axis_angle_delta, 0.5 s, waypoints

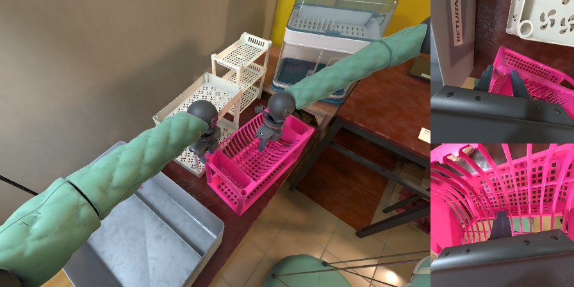R 656 6 230, -4 25 -97, 20 -95 -26, 0. L 704 226 291, 0 0 -100, 36 -93 0, 39. Base. Camera 350 377 904, 51 -27 -82, -51 -86 -3

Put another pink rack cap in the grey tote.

right position: -0.3 0.0 -1.4; rotation: -0.81 0.58 0.10 0.8
left position: 0.2 0.2 -0.1; rotation: -0.03 0.14 0.99 0.5; gripper: 0.0
base: 0.0 0.0 0.0
